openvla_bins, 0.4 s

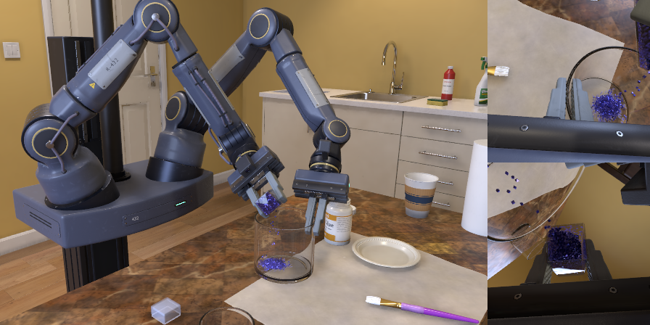R 54 79 817, 31 59 -74, 73 -65 -21, 36. L 139 132 855, -26 85 -45, -93 -10 35, 6. Camera 457, 1 -97 -26

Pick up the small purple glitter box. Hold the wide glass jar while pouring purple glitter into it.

128 128 128 128 128 128 77 128 128 128 128 128 128 8
